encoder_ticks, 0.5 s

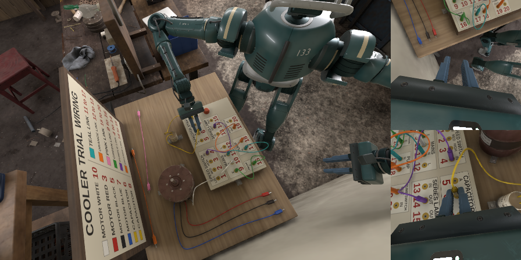R joints 79 86 -101 131 71 -28 3, 402 -230 840, 51 52 -69, 72 -69 2, 12. L joints 99 75 -87 110 118 -78 -44, 418 263 981, 10 -51 -85, -98 -19 0, 25. Torso joints 307. Base. Camera 698 -46 1598, -35 -23 -91, -40 91 -8
2943,3026,900,3542,2853,1734,2083,12,3177,2900,1063,3295,3393,1159,1547,25,307,0,0,2048

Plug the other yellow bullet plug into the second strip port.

2917,3004,884,3521,2806,1749,2117,0,3178,2894,1063,3289,3393,1157,1548,25,306,0,0,2048
